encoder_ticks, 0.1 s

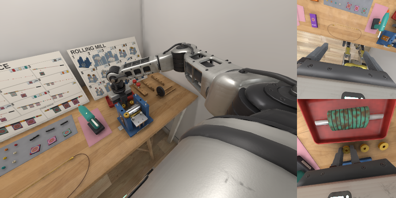R joints 82 37 -100 87 -96 74 52, 484 -182 15, 0 0 -100, -1 -100 0, 22. L joints 137 51 -102 111 -54 103 -119, 342 207 351, 0 0 -100, 0 -100 0, 110. Torso joints 387. Base. Head -40 46. Camera 102 -52 461, 53 -45 -72, -64 -77 0
2979,2472,908,3043,952,2896,2643,22,3604,2629,885,3309,1433,3216,691,110,387,0,0,2048,1592,2572

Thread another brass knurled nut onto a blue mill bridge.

2984,2475,911,3048,956,2902,2642,0,3604,2630,885,3309,1433,3216,691,110,387,0,0,2048,1593,2572
